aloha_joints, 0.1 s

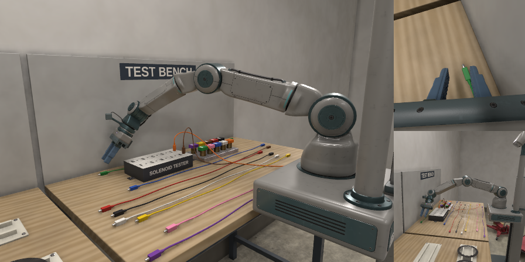R joints -18 69 -3 49 47 49 94, 763 336 69, 17 59 -79, 97 -26 2, 34. Torso joints 561. Base. Camera -201 786 377, 70 -69 -20, -70 -71 -1
[-0.318, 1.198, -0.050, 0.859, 0.822, 0.855, 1.648, 0.31, 0.561, 0.000, 0.000, 0.000]

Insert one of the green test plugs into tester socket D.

[-0.298, 1.208, -0.018, 0.883, 0.851, 0.825, 1.607, 0.31, 0.561, 0.000, 0.000, 0.000]
